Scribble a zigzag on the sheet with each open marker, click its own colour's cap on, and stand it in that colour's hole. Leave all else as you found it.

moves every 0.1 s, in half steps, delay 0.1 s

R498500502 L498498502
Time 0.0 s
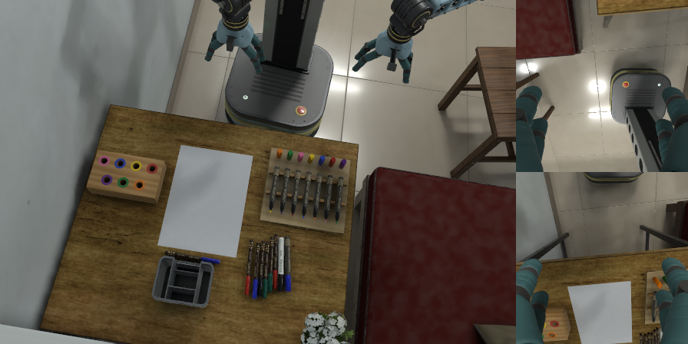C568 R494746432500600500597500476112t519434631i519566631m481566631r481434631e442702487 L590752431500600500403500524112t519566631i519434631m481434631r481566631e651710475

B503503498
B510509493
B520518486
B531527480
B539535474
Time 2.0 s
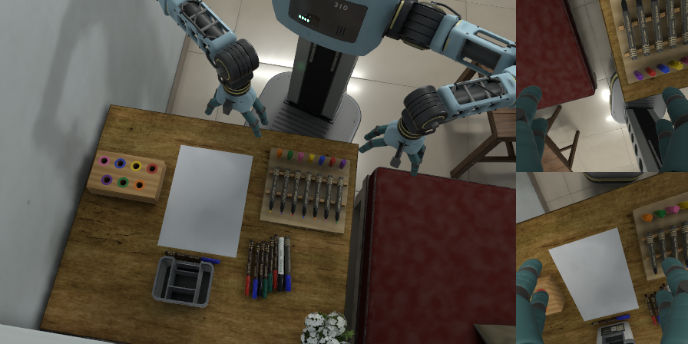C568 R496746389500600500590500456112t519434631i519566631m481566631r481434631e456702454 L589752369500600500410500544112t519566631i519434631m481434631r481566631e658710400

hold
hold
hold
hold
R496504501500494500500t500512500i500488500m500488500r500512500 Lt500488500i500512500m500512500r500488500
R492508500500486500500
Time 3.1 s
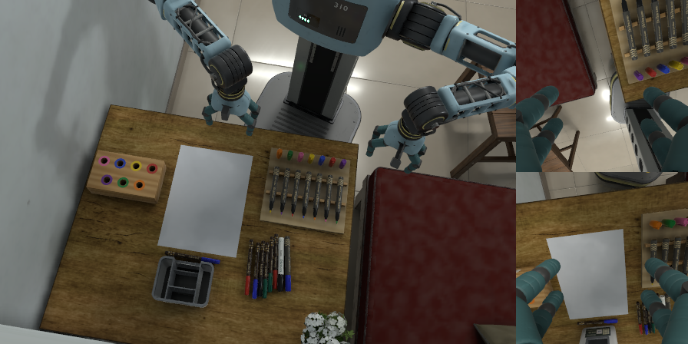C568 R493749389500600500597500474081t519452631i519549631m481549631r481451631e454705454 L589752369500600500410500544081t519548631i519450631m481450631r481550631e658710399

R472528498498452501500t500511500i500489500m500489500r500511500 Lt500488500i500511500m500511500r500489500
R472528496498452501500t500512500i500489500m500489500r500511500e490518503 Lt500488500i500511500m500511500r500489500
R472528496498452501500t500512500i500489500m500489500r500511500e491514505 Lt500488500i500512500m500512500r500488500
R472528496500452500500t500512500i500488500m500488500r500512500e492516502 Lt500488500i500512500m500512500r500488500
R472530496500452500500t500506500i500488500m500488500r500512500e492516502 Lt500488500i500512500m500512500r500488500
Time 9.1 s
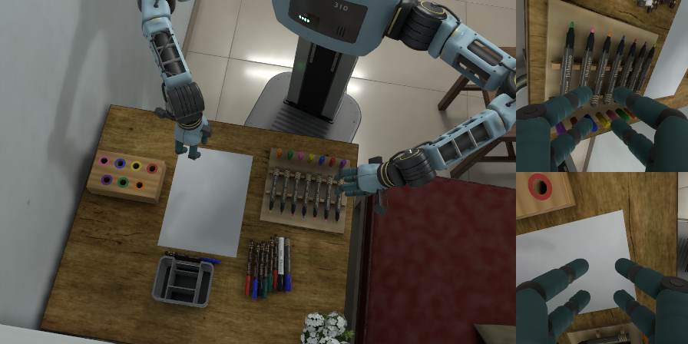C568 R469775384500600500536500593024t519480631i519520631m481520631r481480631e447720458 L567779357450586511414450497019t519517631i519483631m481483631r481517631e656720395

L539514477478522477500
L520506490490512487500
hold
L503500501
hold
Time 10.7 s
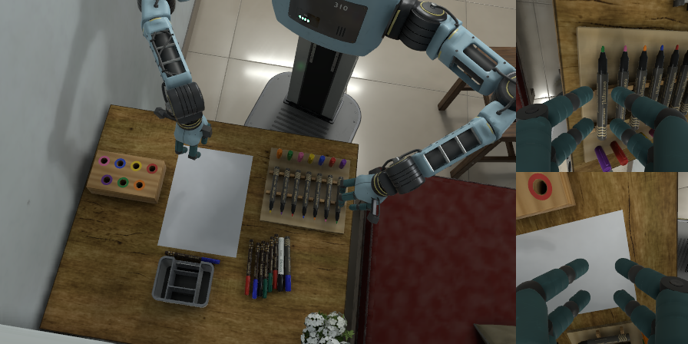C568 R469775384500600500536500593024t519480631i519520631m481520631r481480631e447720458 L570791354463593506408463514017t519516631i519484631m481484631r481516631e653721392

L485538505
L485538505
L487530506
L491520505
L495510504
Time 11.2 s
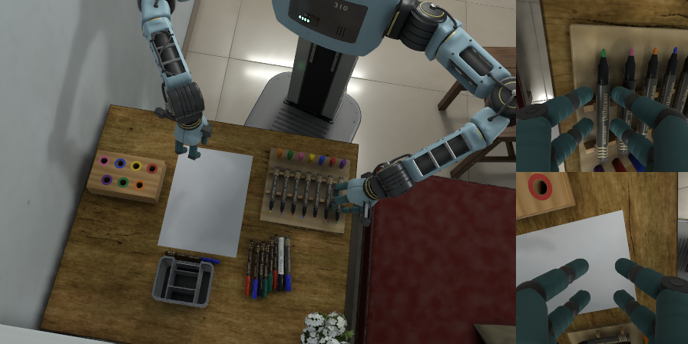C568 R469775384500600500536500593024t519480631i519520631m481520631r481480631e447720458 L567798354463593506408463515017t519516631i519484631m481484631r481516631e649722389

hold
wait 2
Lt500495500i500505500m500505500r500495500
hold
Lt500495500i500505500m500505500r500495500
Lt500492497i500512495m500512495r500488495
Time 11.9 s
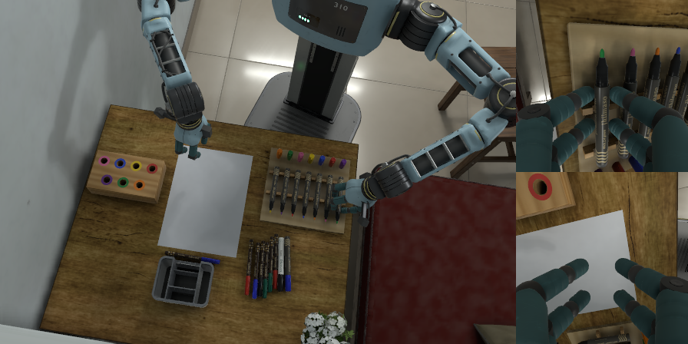C568 R469775384500600500536500593024t519480631i519520631m481520631r481480631e447720458 L567799354463593506408463515012t519514631i519486631m481486631r481514631e649722389

Lt500476486i500535477m500535477r500465477
Lt500464472i500549453m500548453r500451453
L501494502t500462468i500550444m500550445r500450444
L501486502t500463469r500451445
L501470502t500464471r500451446
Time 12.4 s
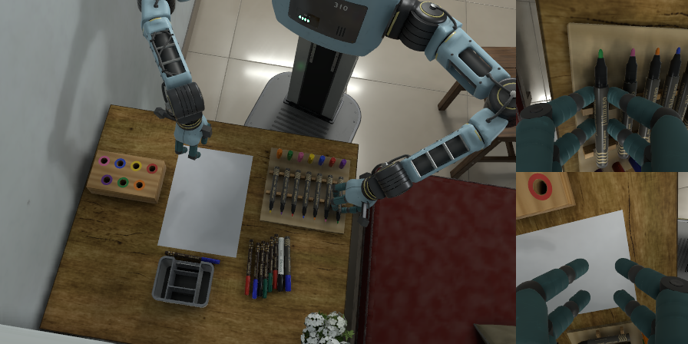C568 R469775384500600500536500593024t519480631i519520631m481520631r481480631e447720458 L567799354463593506408463515007t519511630i519488631m481488630r481511630e649722389

L501454502
L501448504
L499454503
L499468503
hold
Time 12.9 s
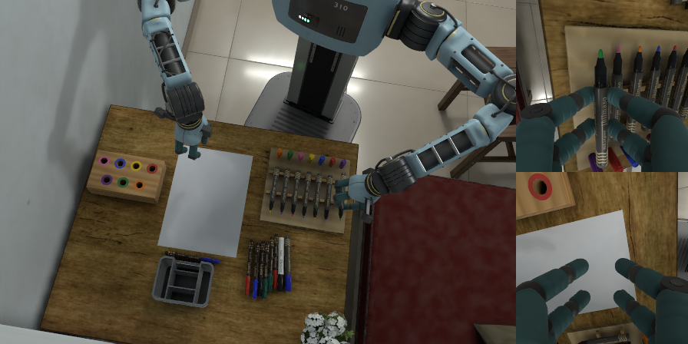C568 R469775384500600500536500593024t519480631i519520631m481520631r481480631e447720458 L567792354463593506408462515007t519510629i519488631m481488630r481511630e651721390

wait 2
L501498502
hold
R499502504 L499498503
R495518504 L489496504504496501500
R487538506 L475494506511494503500
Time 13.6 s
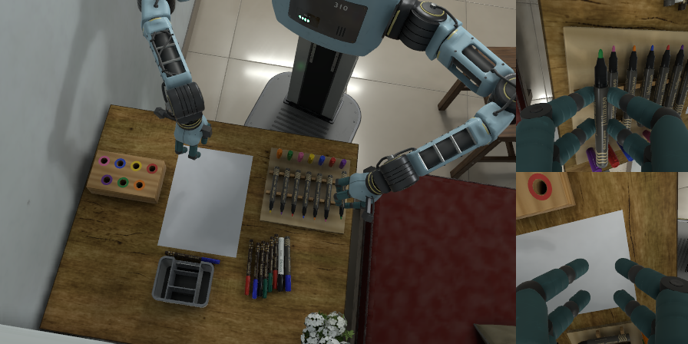C568 R469775384500600500536500593024t519480631i519520631m481520631r481480631e447720458 L567789354463593506408462514007t519510629i519488631m481488630r481511630e651720390

R476572505 L453492510521490506500e461488476
R466600506 L433492513530486508500
R464612507e496544501 L419490517535482510500
R469608508 L413488517539480511500
R479586507 L414488518539480511500
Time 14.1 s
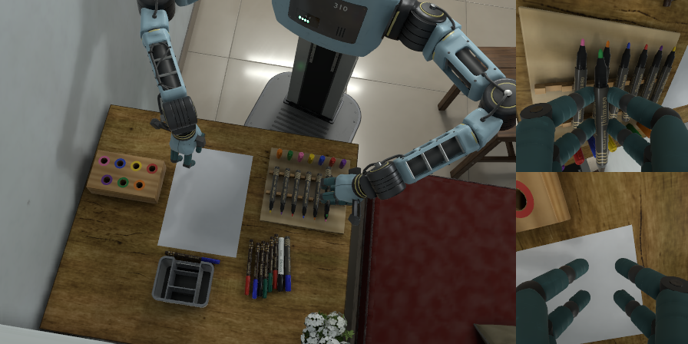C568 R464790384500600500536500593024t519480631i519520631m481520631r481480631e446726459 L557788356459590517409458502007t519510629i519488631m481488630r481511630e643719386

R491564505 L414488518540482513500
R497538503 L414488518540482513500
R501520502 L414488518540480513500
R501508502 L414488518539480511500
L414490518537480512500
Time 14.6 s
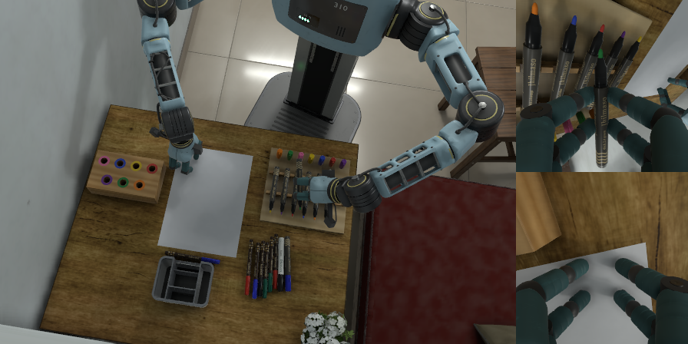C568 R461803385500600500536500593024t519480631i519520631m481520631r481480631e446731458 L536785360447577536415454474007t519510629i519488631m481488630r481511630e630722379

Rm500501500 L411494517535482512500
L407500518533484511500
L402514520523488507500
Rm500501500 L394526523514492504500
L388538524
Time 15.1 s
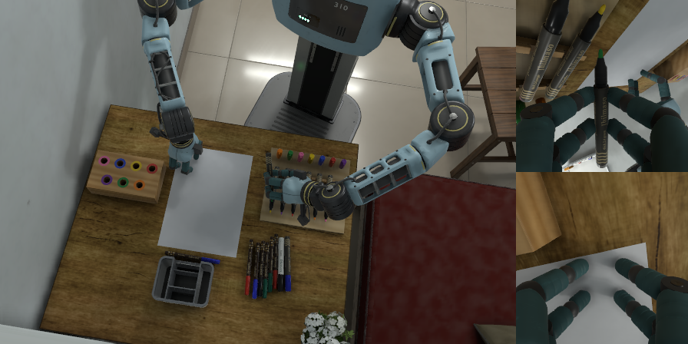C568 R461803385500600500536500593024t519480631i519520631m481520631r481480631e446731458 L517785364438563546422457455007t519510629i519488631m481488630r481511630e616728376

Rt500499500r500499500 L388542524t500464472i500550443m500549444
L402542522500498500500
L424536517
L453528510
Rm500502501 L478518505
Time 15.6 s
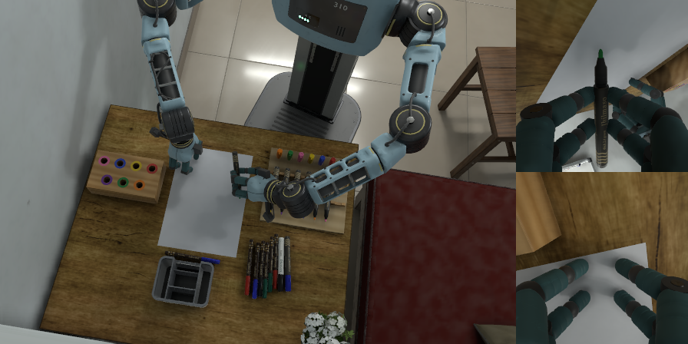C568 R461803385500600500536500593024t519480631i519520631m481520631r481480631e446731458 L496793368437562547423458452007t519510629i519488631m481488630r481511630e596736378

Ri500501501 L494510500
hold
hold
Rt500499501
hold
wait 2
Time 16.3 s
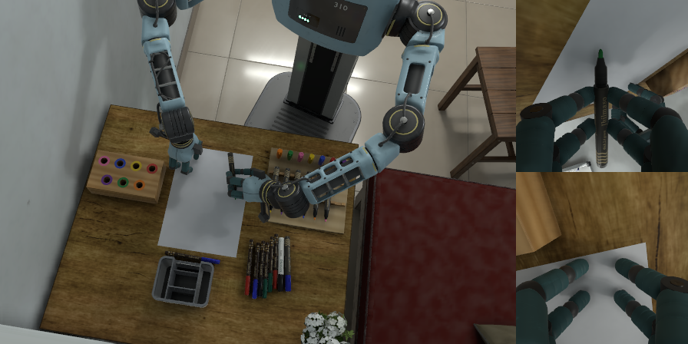C568 R461803385500600500536500593024t519480631i519521631m481520631r481479631e446731458 L495795368437562546423457452007t519510629i519488631m481488630r481511630e593738379

hold
hold
L502500499
Rm500502501 Lt500465473
Rt500498500
hold
L501498502
Le494494500
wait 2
Rm500503500 L501500502
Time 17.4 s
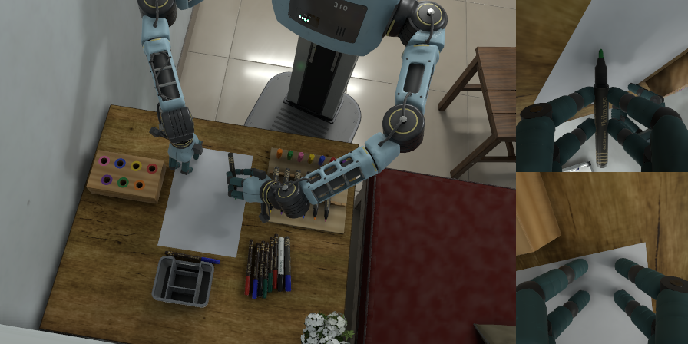C568 R461803385500600500536500593025t519479631i519520631m481520631r481479631e446731458 L495795368437562546423457452007t519510629i519488631m481488630r481511630e593737379

Rm500503501 L501502502
L501504502
Rm500503501
L500504500
hold
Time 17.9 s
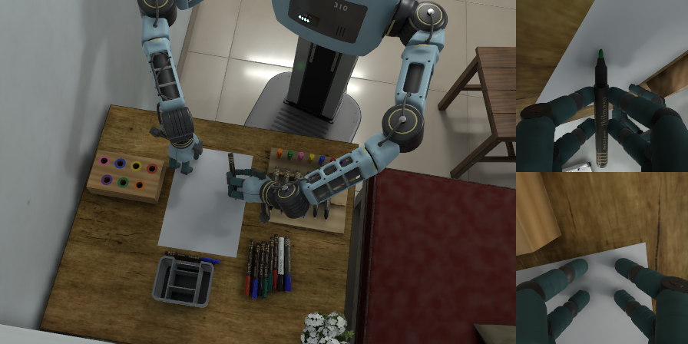C568 R461803385500600500536500593025t519479631i519520631m481520631r481479631e446731458 L495795368437562546423457452007t519510629i519488631m481488630r481511630e592737379

Rt500499501
Ri500502501 L503502501
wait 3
L470500511
L444500522
Ri500502500 L443500524
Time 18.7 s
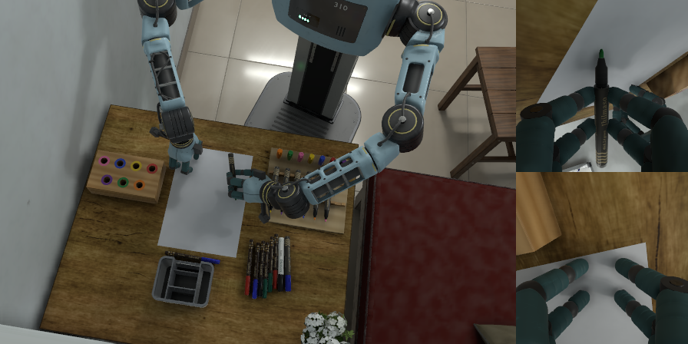C568 R461803385500600500536500593025t519480631i519520631m481521631r481479631e446731458 L494796368437562546423457452007t519511629i519488630m481488630r481511630e592737379

L472500517
L521500512
L557500514
Rt500498500 L556500512
L531500511
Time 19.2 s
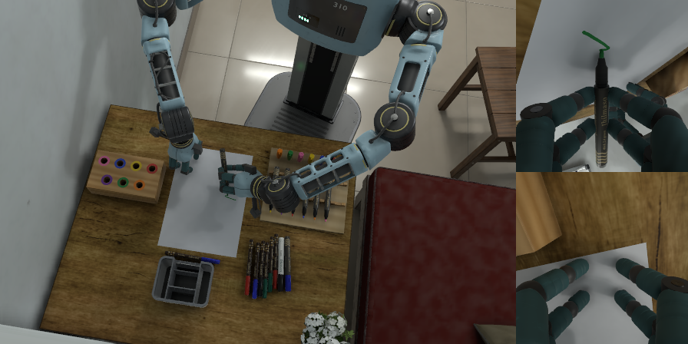C568 R461803385500600500536500593025t519480631i519521631m481521631r481479631e446731458 L491796371437563546423457453007t519511629i519488630m481488630r481511630e590737380

L482500516
L448500522
Ri500501500 L448500520
Ri500501500 L471500515t500465475i500549443
Ri500501501 L521500512
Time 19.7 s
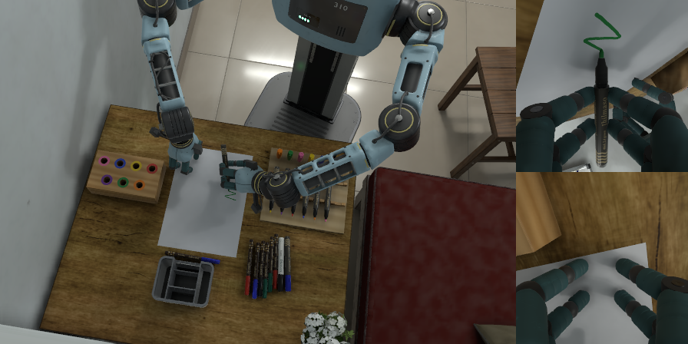C568 R461803385500600500536500593025t519479631i519521631m481520631r481479631e446732458 L490796374437562546423457453007t519511629i519488630m481488630r481511630e589737380

L555500514
L557500514
L531500511
Ri500501501 L482500516
L448500520
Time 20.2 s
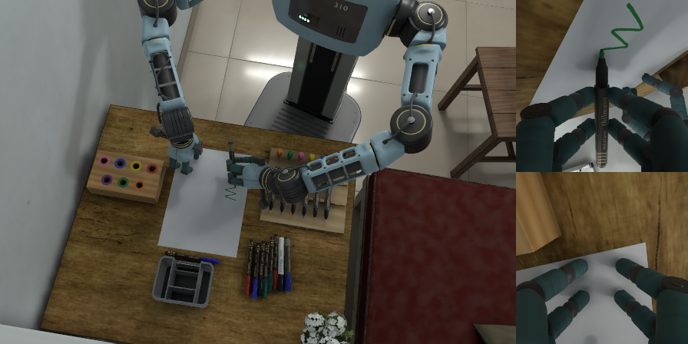C568 R461803385500600500536500593025t519479631i519521631m481520631r481479631e446732458 L495796377437562546423457452007t519511630i519488630m481489630r481511630e597736378

L448500520
L473500515
Rm500504501 L521500512e521490493
L555500514
L557500514
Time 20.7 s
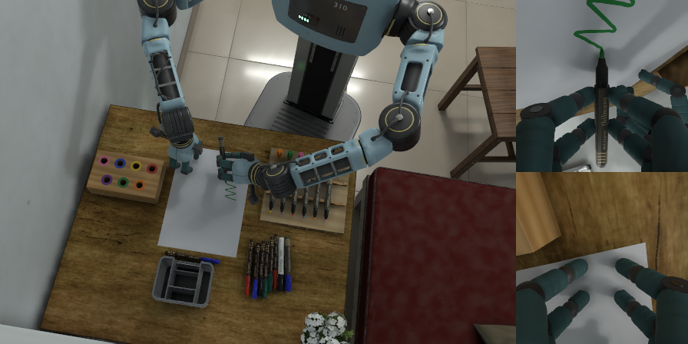C568 R461803385500600500536500593025t519479631i519521631m481520631r481479631e446731458 L488796380437563546423457453007t519511630i519488630m481489630r481511630e591736379

L536496510
L514486504
R501504502 L506468500498502501500
R501498502 L515446495493506504500
R501486502i500500501 L531430490483510507500
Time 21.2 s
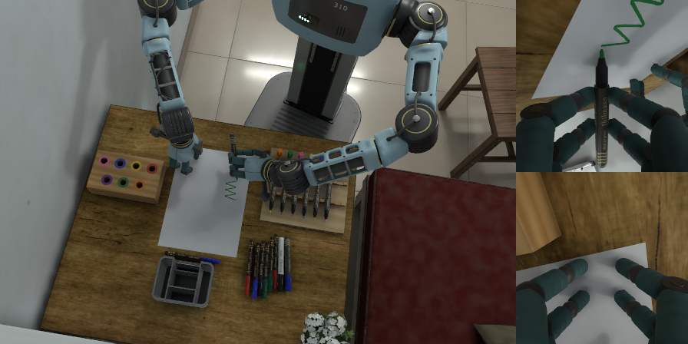C568 R461803385500600500536500593025t518479631i519521631m481521631r481479631e446732458 L496795382437562546423457452007t519511630i519488630m481489630r481511630e599733377

R507460502499498498500 L550426486474516512500
R518432503498498494500t500501500m500500499 L564428484467520515500
R543422503496496487500i500500499m500498499e494472506 L574432481463524516500
R571430505493494477500m500497499e492480509 L578434480461526516500
R600448505490490468500i500500499e494494508 L578436480459526517500
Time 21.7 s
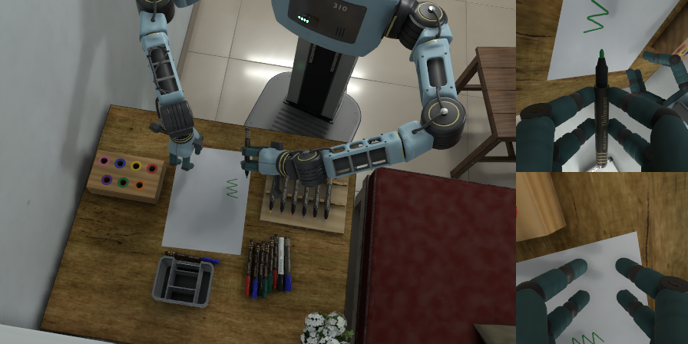C568 R462796385502600500535500594026t518479631i519521632m481523631r481479631e445729460 L504781379436565542423446467007t519511630i519488630m481489630r481511630e612723376

R617462506488488460500e495506506 L577438478459526517500
R625470505488488455500m500499500 L577438478459526517500
R630472506488488455500 L577438478459524515500
R631474505488488454500 L578450480460524514500
R631474505486488456500 L578466480461524516500e572494528
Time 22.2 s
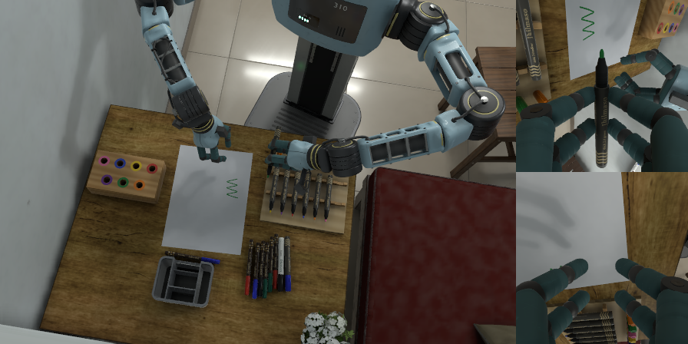C568 R487786386529595493527499596025t518479631i519521631m481521631r481479631e444729461 L521767374435569532428431502007t519511630i519488630m481489630r481511630e629718380

R630478506487488458500 L577484478461526516500e572508530
R628482506488490462500 L577496478459526517500e571516532
R623494506493494471500 L577506478459526515500e570524535
R619506505497496482500 L578508480459524515500e566526538
R613516505 L578508480460524514500e563524541
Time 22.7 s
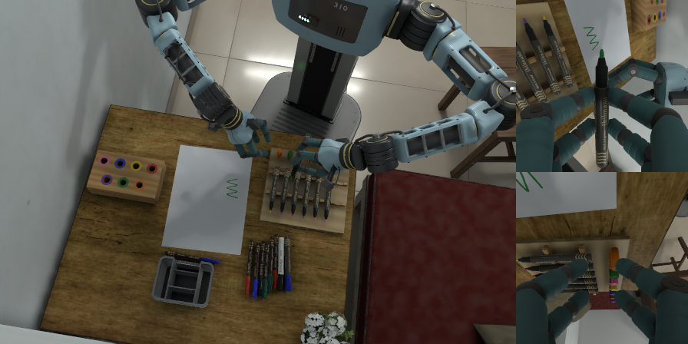C568 R514781387554583489520500598025t518479631i519521631m481521631r481479631e446734459 L537763369432569524440428535007t519511630i519488630m481489630r481511630e645719387

R604520505 L573506479463524516500e557522541
R585518505 L560506484468520512500
R562514504 L543504489476514510500
R535508504 L524502495487508504500
L510500499494504502500m500549443r500451445
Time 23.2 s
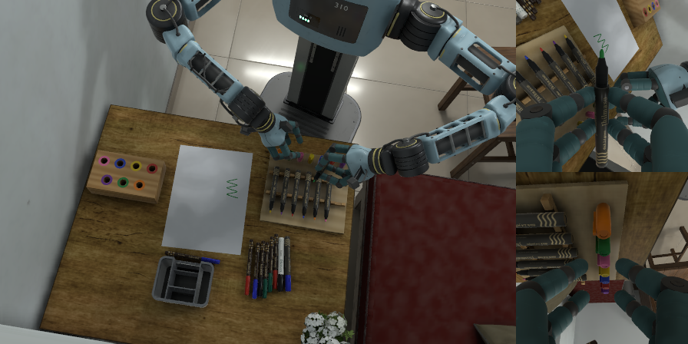C568 R533785387557581490519499598025t518479631i519521631m481521631r481479631e452736451 L551765365428567517453435559007t519511630i519488630m481489630r481511630e657724395

hold
hold
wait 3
R499498503
L497498505
hold
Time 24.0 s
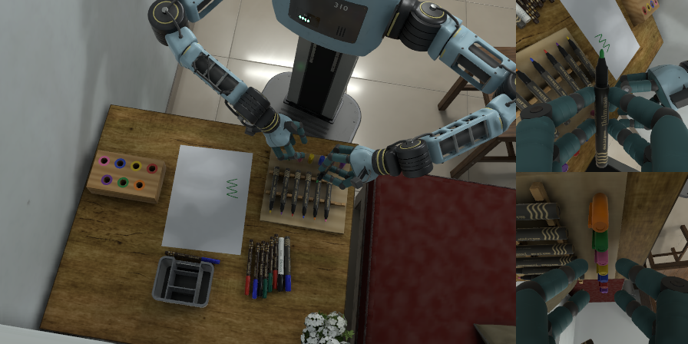C568 R536785388557581489519500598025t518479631i519521631m481521631r481479631e453737450 L553765365428567516455436563007t519511630i519488630m481489630r481511630e658724396

hold
hold
R499508503
R501518502e503504497
R500532500497500499500e502508499
R500538500e504514499
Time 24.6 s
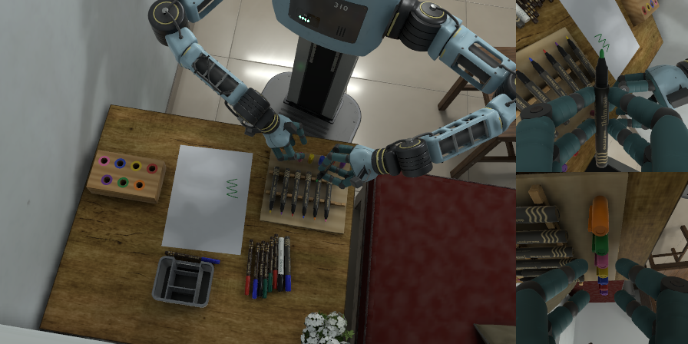C568 R536787388557581489519500598025t518479631i519521631m481521631r481479631e453737450 L553765365428567516455436563007t519511630i519488630m481489630r481511630e658724396

R498534501
R499524503500500500500
R499512503
hold
R499502503
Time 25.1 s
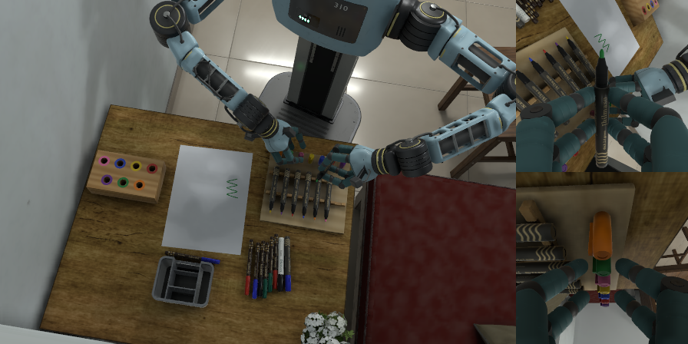C568 R536793387558581489519500598025t518479631i519521631m481521631r481479631e454739450 L553765365428567516455436563007t519511630i519488630m481489630r481511630e658724396

hold
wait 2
Rt500505500i500495500m500496500r500505500
hold
Rt500505500i500495500m500495500 Lt500465476i500549442m500549442
Rt500505500i500495500m500496500r500505500
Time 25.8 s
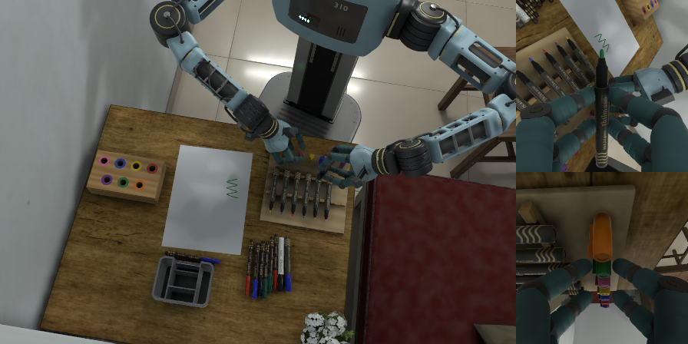C568 R536793387558581489519500598017t518483631i519517631m481518631r481483631e454740450 L553765365428567516455436563007t519511630i519488630m481489630r481511630e658724396

Rm500496500r500504500
Rt500503499i500495499m500497499r500504499
Rt500505497i500490496m500493497r500507497
Rt500508496i500486494m500490495r500510495
Rm500491496
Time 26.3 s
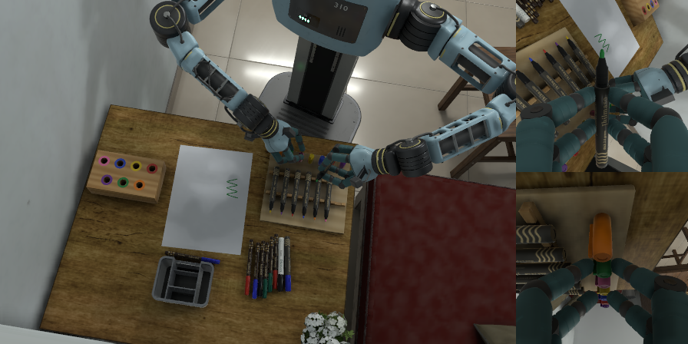C568 R536793387558581489519500598013t518486631i519515631m481511629r481489629e454740450 L553765365428567516455436563007t519511630i519488630m481489630r481511630e658724396

Rt500509497i500486494m500493497r500507497
Rm500496499r500504499
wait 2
R501490502t500519491i500471484m500482489r500518489 L501498502494502502500
R499480503t500532480i500455465m500465471r500534471 L501498502489506504500
R498460501501502497500t500539469i500449446m500458454r500542454 L501500502480512508500
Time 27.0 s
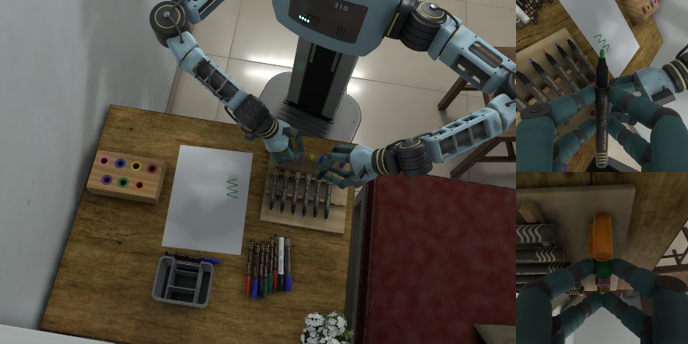C568 R536792387558581489519500598011t518487630i519514631m481506627r481495627e454740450 L553765365427567516456437564007t519511630i519488630m481489630r481511630e658724396

R492444496503504497500i500449445 L499500503470518511500
R485426486510510491500t500537471i500449444 L499500504465522515500
R474414477517516486500 L499498504461522516500
R467404466524522482500t500536472e502472493 L501498502461522516500
R461398462527524479500e502466493 L499500503463522516500
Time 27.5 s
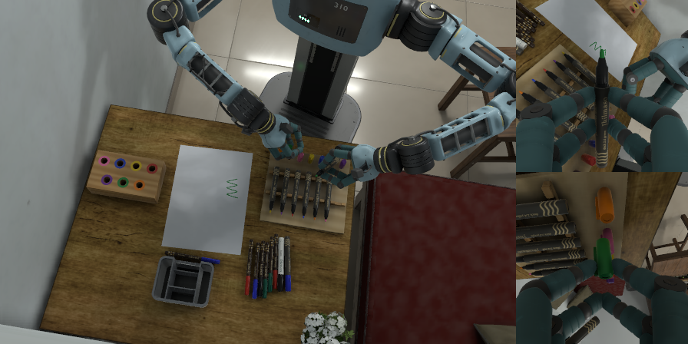C568 R534779384561579490525493597010t518489629i519515631m481504627r481496627e453736450 L553765365423563511471450581007t519511630i519488630m481489630r481511630e660726398

R458394459528526477500 L489500505467520515500
R458394459530528476500 L477500507472516511500
R458392459530528476500 L457498511481512508500
R458396461530528476500 L443498511e467490466
R462402457528528477500 L443498511e464488465
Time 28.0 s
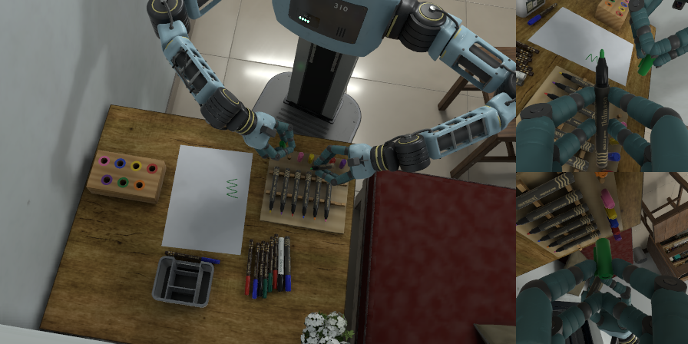C568 R525757375571570493540468586010t518489629i519515631m481504627r481496627e454730448 L548765365419559508485466593007t519511630i519488630m481489630r481511630e660727399

R465414456528528477500 L455498510498500501500e468486472
R477436453528528477500 L473498508
R488460449528528477500
R499482444529528478500
R502494441529528478500
